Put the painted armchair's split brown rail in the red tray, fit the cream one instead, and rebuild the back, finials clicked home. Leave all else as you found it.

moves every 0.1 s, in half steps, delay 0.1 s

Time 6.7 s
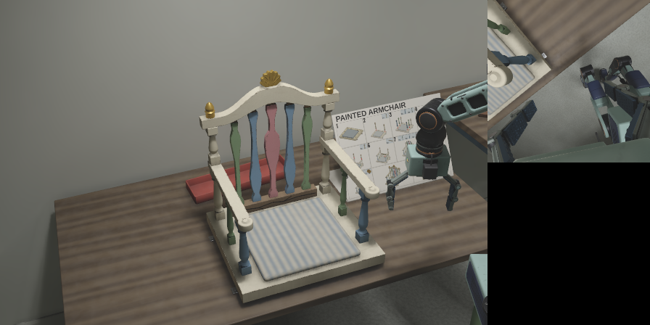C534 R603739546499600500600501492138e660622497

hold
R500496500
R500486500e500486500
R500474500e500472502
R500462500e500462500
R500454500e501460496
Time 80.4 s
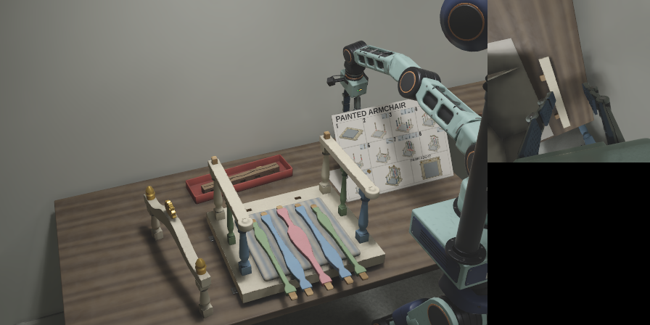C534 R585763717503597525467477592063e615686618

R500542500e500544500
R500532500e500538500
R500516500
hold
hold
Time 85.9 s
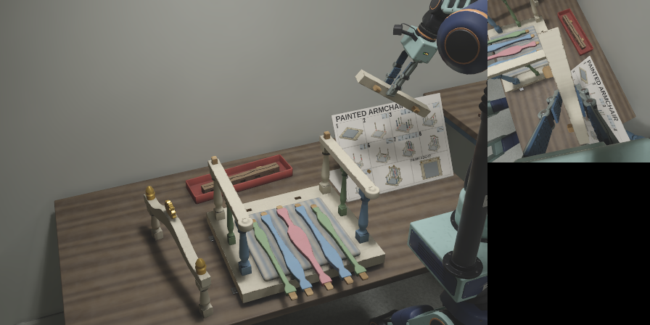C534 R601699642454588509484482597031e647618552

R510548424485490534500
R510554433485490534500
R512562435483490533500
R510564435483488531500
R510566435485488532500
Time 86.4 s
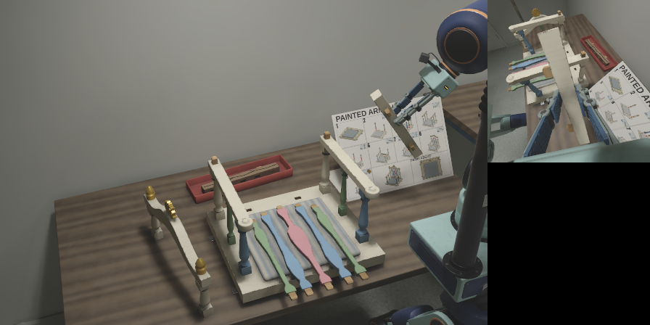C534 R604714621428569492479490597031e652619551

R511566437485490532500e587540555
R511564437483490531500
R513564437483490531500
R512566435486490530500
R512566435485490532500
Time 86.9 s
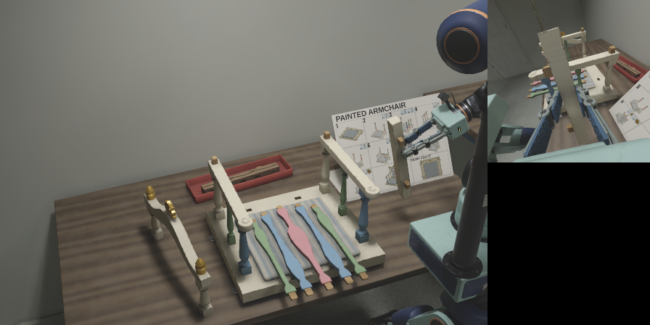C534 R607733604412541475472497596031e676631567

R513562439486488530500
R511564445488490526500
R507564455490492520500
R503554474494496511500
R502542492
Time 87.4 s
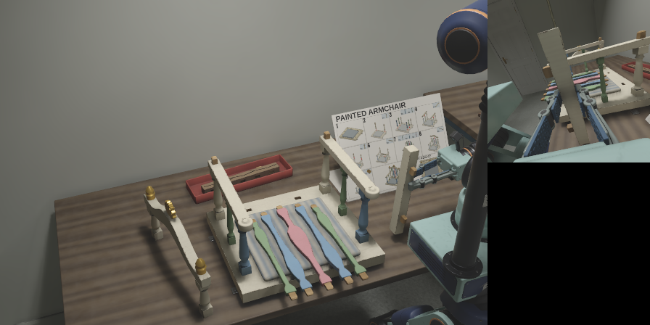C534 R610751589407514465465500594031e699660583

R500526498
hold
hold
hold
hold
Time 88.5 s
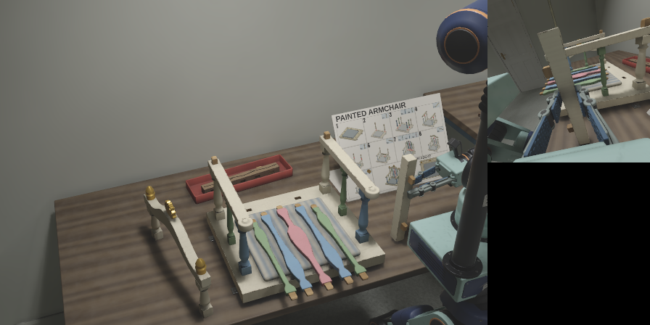C534 R610756589408519465464500593031e701664584

R500512500e508512500
R500512500
R500510500
R500510500
R500500500
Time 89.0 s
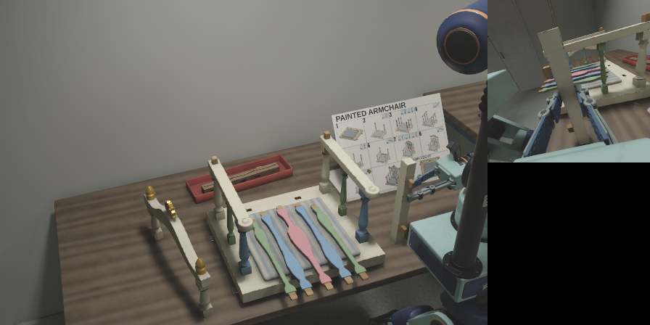C534 R609759589408519465464500593031e703668584

hold
hold
hold
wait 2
R500500500500500498535
hold
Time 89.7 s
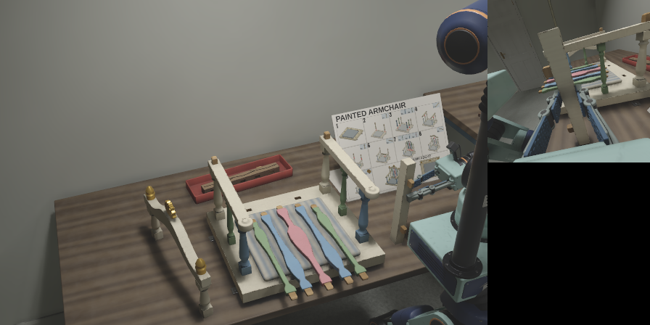C534 R609759589408519465464500593031e703668584

hold
hold
hold
hold
hold
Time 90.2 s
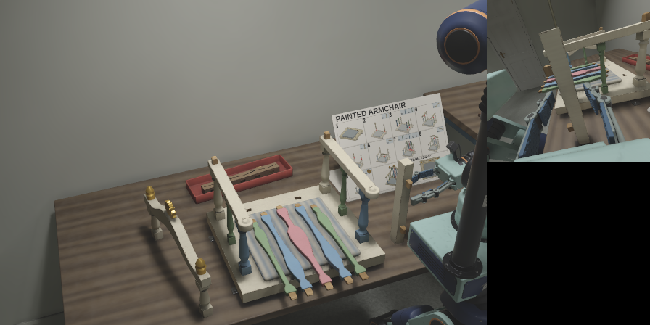C534 R609759589408519465464500593066e702667584

R500502500500496500500
R500502500502490500500
R498506502504480499500
R495508503505472497500
R495508505505466497500
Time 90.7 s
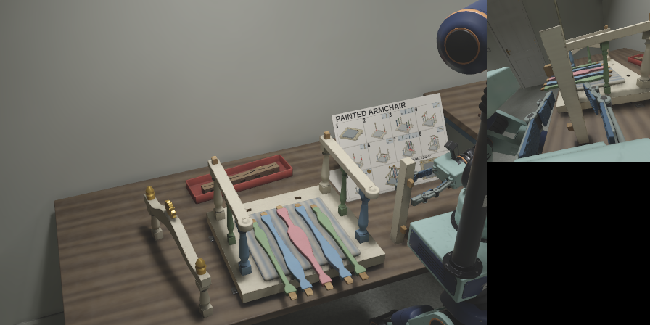C534 R609759589412520458457498590066e700668587

R497508504504466499500
R495510503504466499500
R495510503507466497500
R495510503507466497500
R496508501507466497500
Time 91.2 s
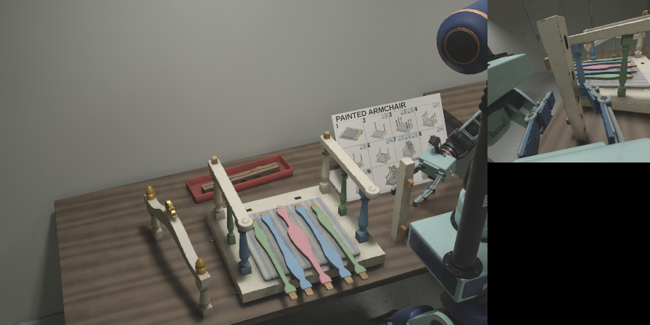C534 R608762590430525433430496571066e688671599

R495508503505466497500
R495510503505466497500
R495510503506464499500
R494508501506464499500
R494508501505466497500
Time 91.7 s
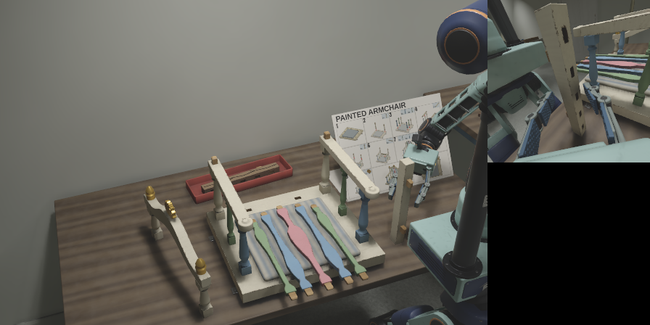C534 R607764591456530415410494544066e674674609

R496510501505466497500
R496510501507466497500
R496508501506466499500
R494508501504466499500
R494510501505464497500
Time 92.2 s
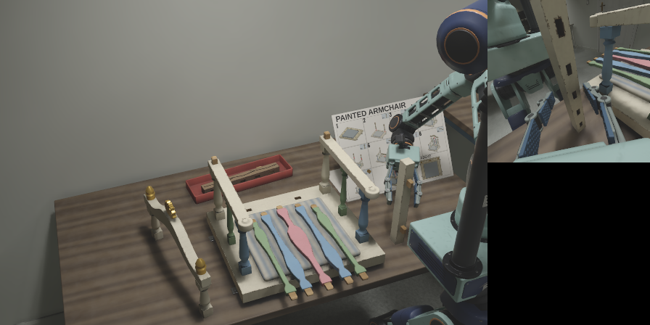C534 R605767591486535407401494512066e658677615

R494510501507464497500e435502509
R496508501507466497500e440500506
R496508501507466497500e442502504
R494510499504466499500e444504503
R496508499504472499500
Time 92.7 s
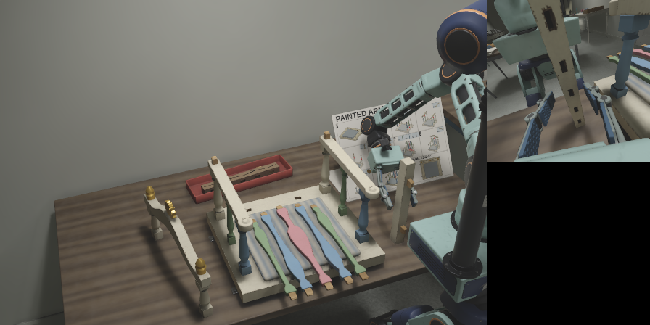C534 R604769591518540410402497479066e642679618

R498506502504480499500
R498502500502490498500
hold
hold
hold
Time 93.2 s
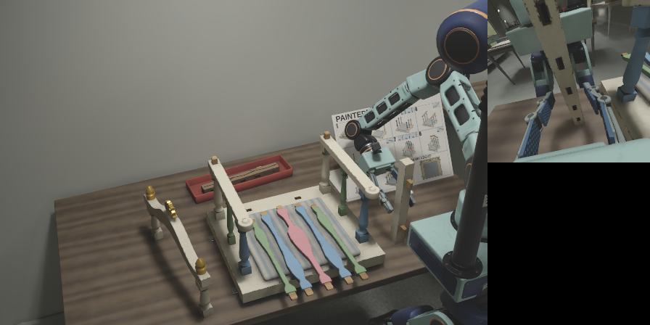C534 R603771591533542415407499463066e634679618

hold
hold
hold
R498500500
R495500497500500498460
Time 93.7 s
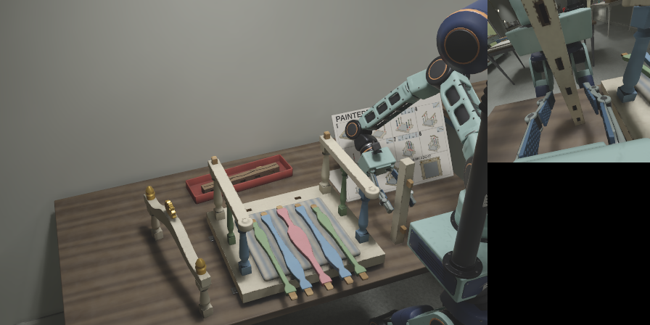C534 R603771591532542415407499464066e634679618

R495500497500500498460
R498500498500500500460
R500500500500500500460
R500500500500500500460
R500500500500500500469
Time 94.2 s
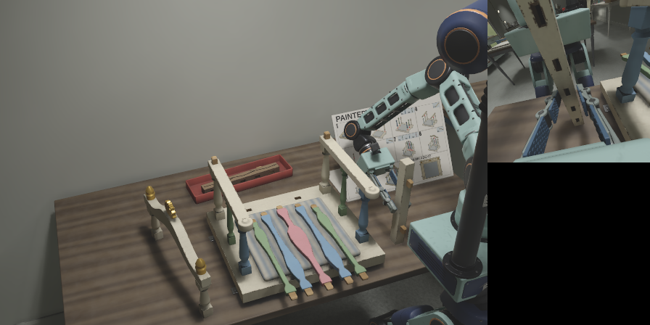C534 R602771590533542415407500464031e633679618

hold
hold
R500496500
R500480500
R500460502500502500500
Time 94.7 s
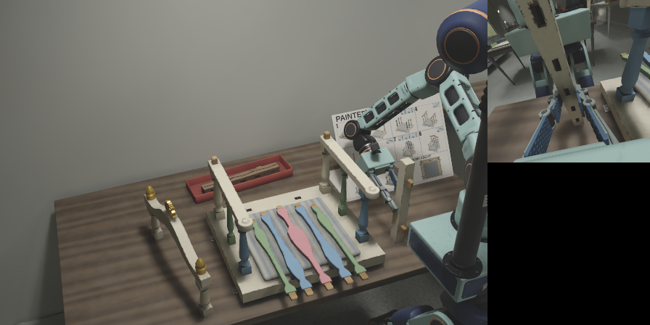C534 R602770590533542415407500464029e633679618

R496446509505504497500
R492438521509508494500
R484444536516514491500
R480458547523520488500
R477464550526522485500
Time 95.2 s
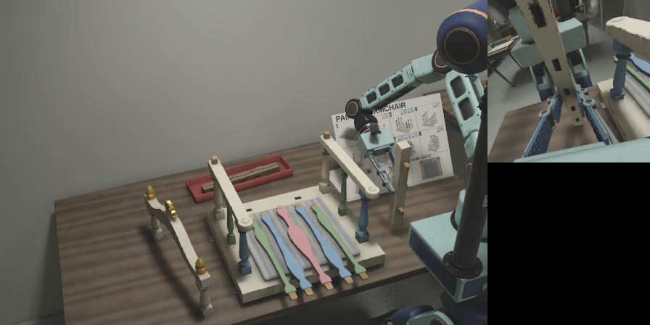C534 R600756596528549418404508472029e635667613

R477462550526522485500
R477462550525522487500
R479464551526522485500
R479464551526522485500
R477464550525520487500
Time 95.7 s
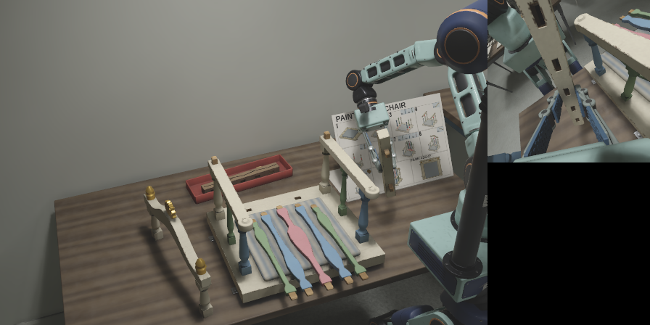C534 R594746610519566427403525498029e634657607

R477462552525520487500
R479464553526522485500
R479464551526522485500
R480462549525520487500
R479462551525520487500
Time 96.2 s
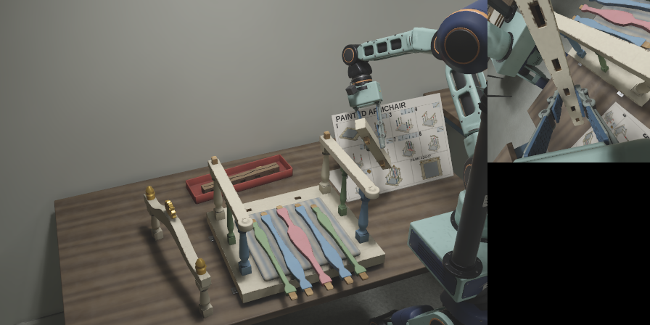C534 R587735625515580442410535525029e629650602

R479464551525522487500
R481466551526522485500
R484470550526520485500
R485474550527520487500
R490478549527520487500
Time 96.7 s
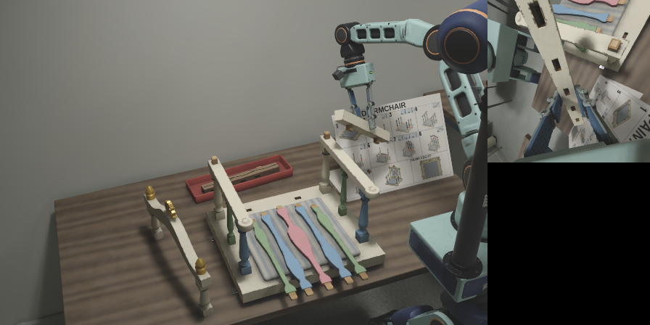C534 R582726639517590460423537551029e623647598

R496484548527520487500
R496490546529520488500
R502496547529520488500
R507500546529518488500
R511504545529518488500
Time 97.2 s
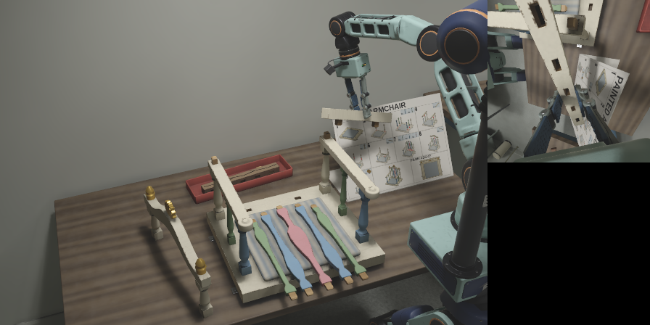C534 R581723652522596481439529574029e618646595

R511508543529518488500
R512510541527518489500
R512508539527516489500
R511506533522512490500
R506504522516508493500
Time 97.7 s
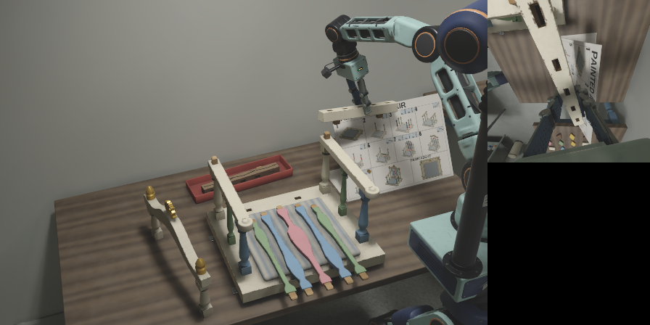C534 R585726664531595502455513588029e614644593

R504502511509506498500
R502498502502502500500
hold
hold
hold
R498490498e498492500
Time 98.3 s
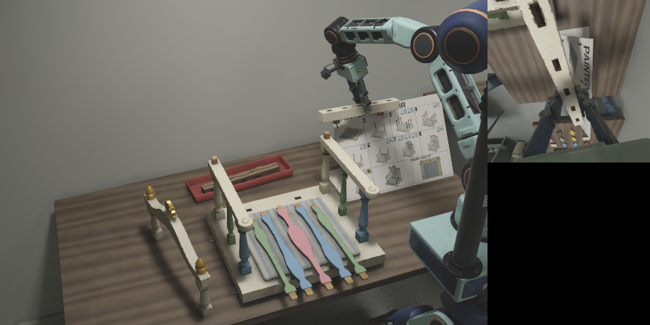C534 R585726666533594506458509590029e613644592

R498476500e498476500
R500460500e500462500
R502452500e500458498
R500450500e500458498
R500452498e500458500
